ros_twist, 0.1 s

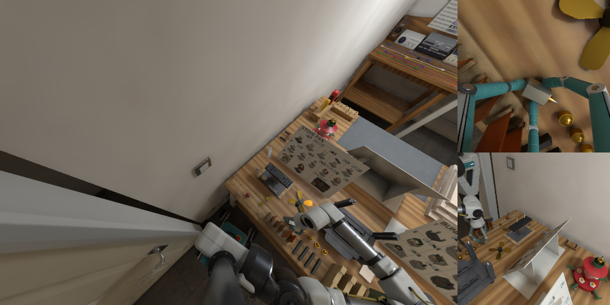R 331 -253 17, 0 0 -100, 22 -97 0, 31, tips 0 -20 198, 19 11 199, -20 11 199. Base. Camera 83 26 1024, 39 26 -88, 54 -84 -1

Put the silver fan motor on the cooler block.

twist: {linear: {x: 0.000, y: 0.000, z: 0.090}, angular: {x: 0.00, y: 0.00, z: 0.00}}
gripper: {position: 0.016}
thumb: {thumb_x: 0.000, thumb_y: 0.000, thumb_z: 0.000}
index: {index_x: 0.000, index_y: 0.000, index_z: 0.000}
middle: {middle_x: 0.000, middle_y: 0.000, middle_z: 0.000}
cmd_vel: {linear: {x: 0.000, y: 0.000}, angular: {z: 0.00}}
